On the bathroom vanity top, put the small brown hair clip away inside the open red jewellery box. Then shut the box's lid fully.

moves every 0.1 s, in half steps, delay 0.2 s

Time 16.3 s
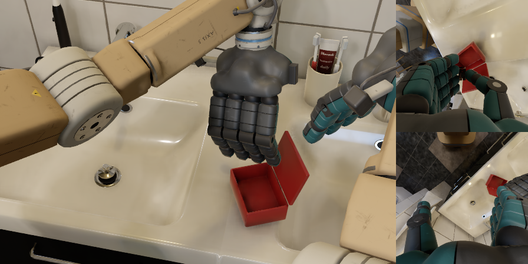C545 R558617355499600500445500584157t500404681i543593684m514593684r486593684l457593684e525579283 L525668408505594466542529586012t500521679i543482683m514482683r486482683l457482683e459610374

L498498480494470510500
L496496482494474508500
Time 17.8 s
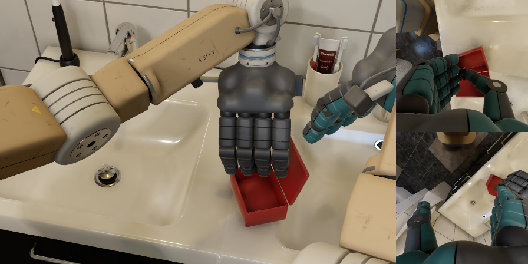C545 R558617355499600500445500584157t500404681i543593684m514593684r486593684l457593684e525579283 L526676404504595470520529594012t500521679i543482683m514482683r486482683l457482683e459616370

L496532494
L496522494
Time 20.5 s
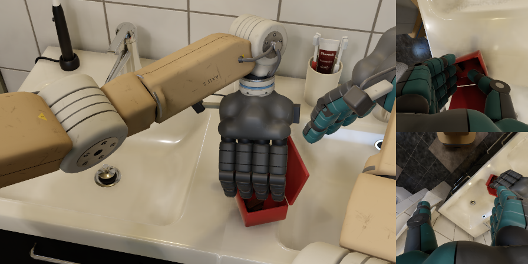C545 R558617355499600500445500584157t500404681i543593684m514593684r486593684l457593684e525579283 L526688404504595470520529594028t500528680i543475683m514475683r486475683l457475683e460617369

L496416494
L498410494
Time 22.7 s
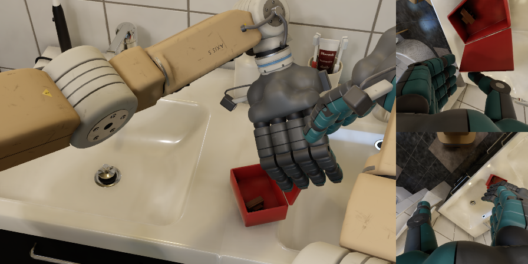C545 R558617355499600500445500584157t500404681i543593684m514593684r486593684l457593684e525579283 L548672397535579450537537585029t500529680i543474683m514474683r486474683l457474683e463609371

L458482485
L454484485
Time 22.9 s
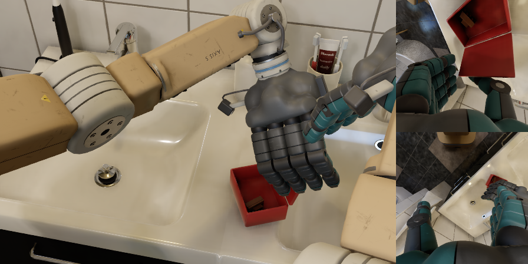C545 R558617355499600500445500584157t500404681i543593684m514593684r486593684l457593684e525579283 L546673396535580451536537586029t500529680i543474683m514474683r486474683l457474683e459614371

L450490483
L444496481
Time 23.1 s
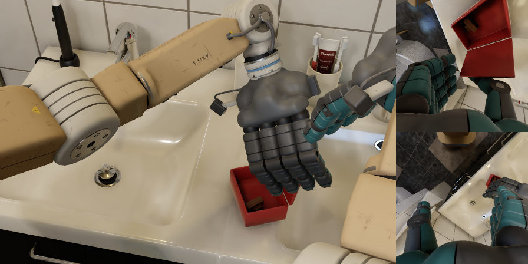C545 R557617355499600499446500584157t500404681i543593684m514593684r486593684l457593684e525579283 L541671395535580452536536586029t500529680i543474683m514474683r486474683l457474683e453620372

L442506481
L444516483
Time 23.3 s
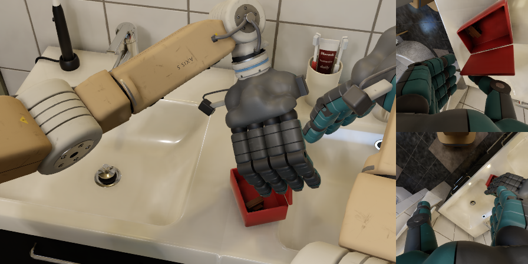C545 R558617355499600499445500584157t500404681i543593684m514593684r486593684l457593684e525579283 L536670394536580452536536586029t500529680i543474683m514474683r486474683l457474683e446625372

L448526485
L456534487
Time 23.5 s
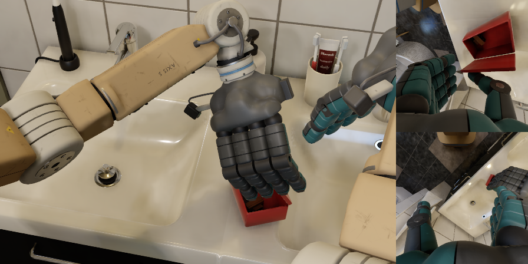C545 R558617355499600499445500584157t500404681i543593684m514593684r486593684l457593684e525579283 L530672392536580452536536586029t500529680i543474683m514474683r486474683l457474683e439629372

L468534491
L476530492
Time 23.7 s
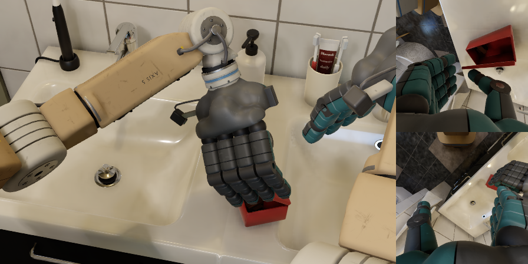C545 R557617355499600499445500584157t500404681i543593684m514593684r486593684l457593684e525579283 L524675391536580452536536586029t500529680i543474683m514474683r486474683l457474683e434632371

L486524494
L492518494
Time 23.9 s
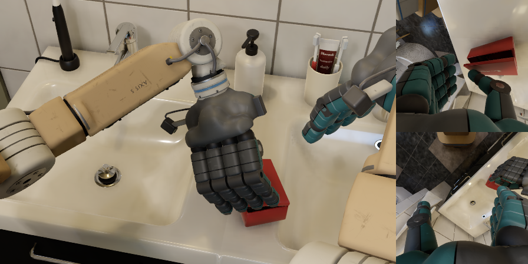C545 R557617355499600499445500584157t500404681i543593684m514593684r486593684l457593684e525579283 L521680390536580451536536586029t500529680i543474683m514474683r486474683l457474683e432634370

L496510494
L496510494t500502501
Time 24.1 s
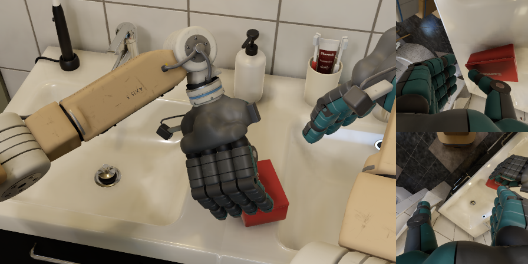C545 R558617355499600500445500584157t500404681i543593684m514593684r486593684l457593684e525579283 L520682390536579451536536586028t500528680i543474683m514474683r486474683l457474683e431635370

hold
Lt500504502
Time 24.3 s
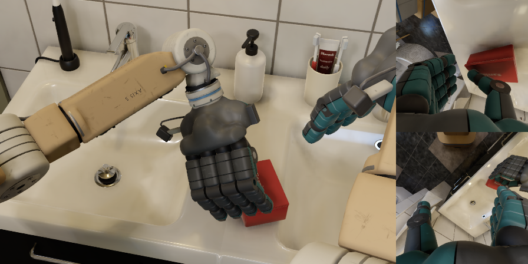C545 R557617355499600500445500584157t500404681i543593684m514593684r486593684l457593684e525579283 L520682390536580452537535586027t500527679i543474683m514474683r486474683l457474683e431635370

hold
L492492492t500512502i500493500m500493500r500493500l500493500
L490464488t500520502i500488500m500488500r500488500l500488500
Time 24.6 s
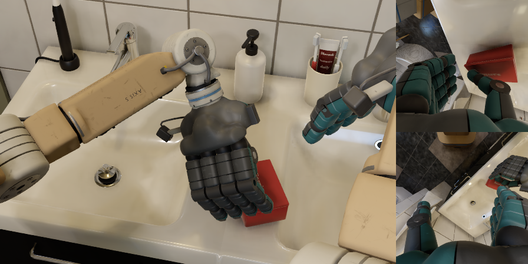C545 R557617355499600499445500584157t500404681i543593684m514593684r486593684l457593684e525579283 L520682391537580452537535586027t500527679i543474683m514474683r486474683l457474683e431635370

L486430486t500527501i500483500m500483500r500483500l500483500
L476404480t500522500i500482500m500482500r500482500l500482500
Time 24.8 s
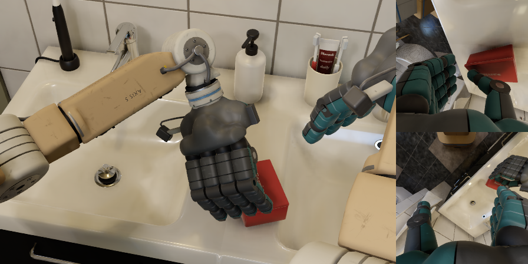C545 R558617355499600499445500584157t500404681i543593684m514593684r486593684l457593684e525579283 L520681390536580451536536586034t500531680i543471683m514471683r486471683l457471683e430635370

L466404473t500518499i500482500m500482500r500482500l500482500
L461412467t500516499i500482500m500482500r500482500l500482500
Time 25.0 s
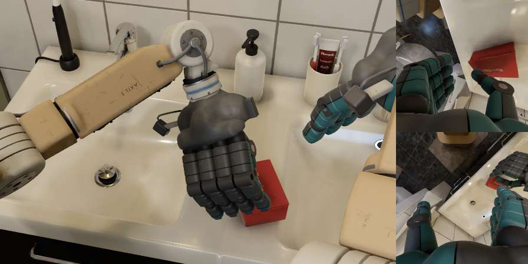C545 R558617355499600499445500584157t500404681i543593684m514593684r486593684l457593684e525579283 L518673389536580452536536586058t500545681i543461683m514461683r486461683l457461683e427634372

R496498492 L461428469t500517499i500481500m500481500r500481500l500481500
L464448471498502500500t500519500i500481500m500481500r500481500l500481500
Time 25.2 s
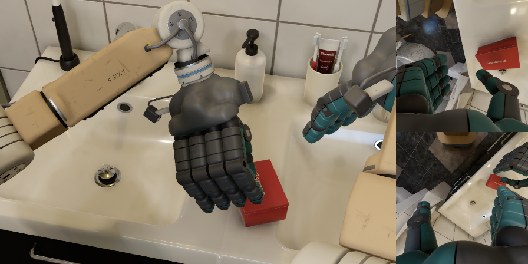C545 R557617355499600500445500584157t500404681i543593684m514593684r486593684l457593684e525579283 L514663386536580452536536586078t500554681i543450683m514450683r486450683l457450683e422632375

L474468478t500520500i500483500m500483500r500483500l500483500
L486486488t500521500i500487500m500487500r500487500l500487500
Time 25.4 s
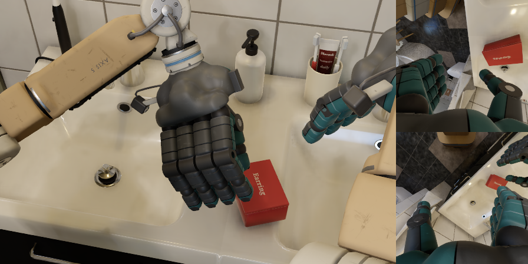C545 R557617355499600499445500584157t500404681i543593684m514593684r486593684l457593684e525578283 L510656383536580452536536586098t500563680i543439684m514439684r486439684l457439684e417631376

L498494494t500521500i500483500m500483500r500483500l500483500
Lt500520500i500480500m500480500r500480500l500480500
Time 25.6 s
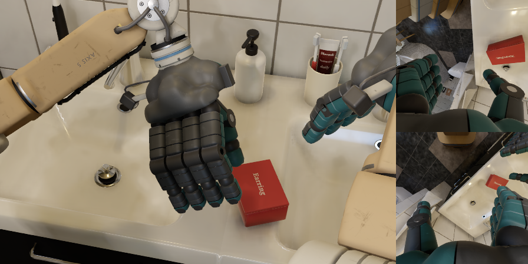C545 R557617355499600499445500584157t500404681i543593684m514593684r486593684l457593684e525578283 L508654381536580452536536586119t500573681i543428684m514428684r486428684l457428684e415630377

hold
hold
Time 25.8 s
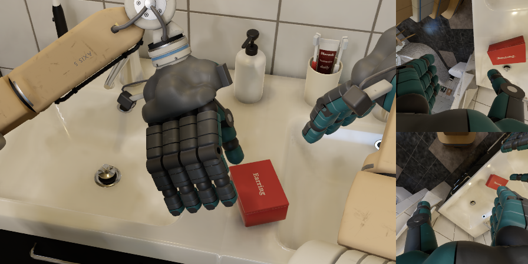C545 R558617355499600499445500584157t500404681i543593684m514593684r486593684l457593684e525579283 L508654381536580451536536586141t500586681i543418684m514418684r486418684l457418684e416630377

hold
hold
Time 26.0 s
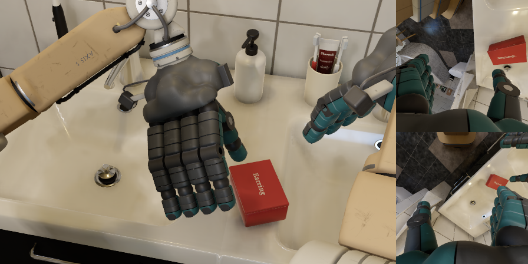C545 R558617355499600500445500584157t500404681i543593684m514593684r486593684l457593684e525579283 L508654381536580451536537586156t500596681i543407684m514407684r486407684l457407684e416630377

hold
hold
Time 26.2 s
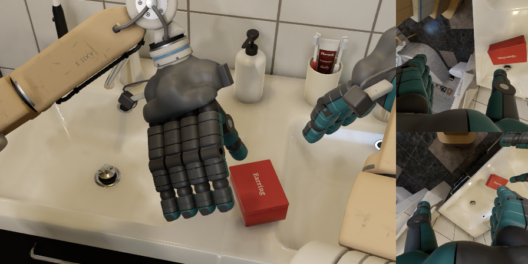C545 R558617355499600500445500584157t500404681i543593684m514593684r486593684l457593684e525579283 L508654381536580451536537586156t500596681i543406684m514406684r486406684l457406684e416630377

hold
hold
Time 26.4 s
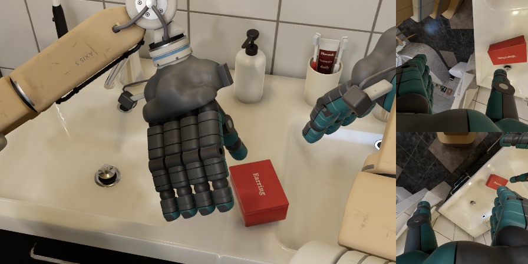C545 R557617355499600499445500584157t500404681i543593684m514593684r486593684l457593684e525579283 L508654381536580451536537586156t500596681i543406684m514406684r486406684l457406684e416630377

hold
hold
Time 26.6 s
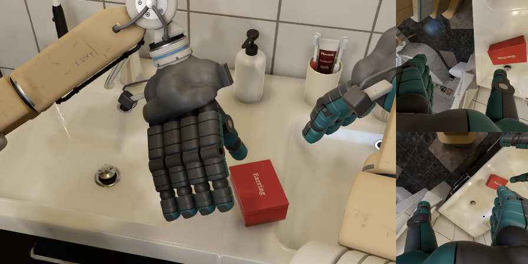C545 R558617355499600499445500584157t500404681i543593684m514593684r486593684l457593684e525579283 L508654381536580451536537586156t500596681i543406684m514406684r486406684l457406684e416630377

hold
hold
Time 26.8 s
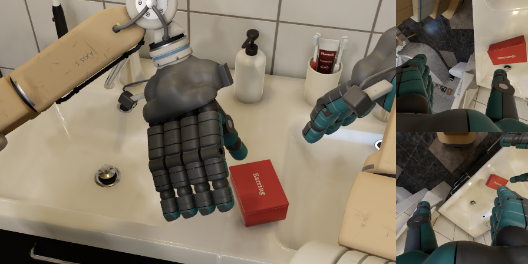C545 R558617355499600500445500584157t500404681i543593684m514593684r486593684l457593684e525579283 L508654381536580451536537586156t500596681i543406684m514406684r486406684l457406684e416630377

hold
hold
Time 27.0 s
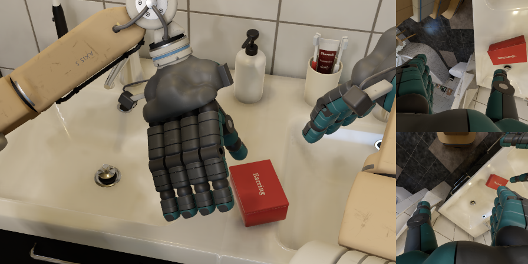C545 R558617355499600500445500584157t500404681i543593684m514593684r486593684l457593684e525579283 L508654381536580451536537586156t500596681i543406684m514406684r486406684l457406684e416630377

done
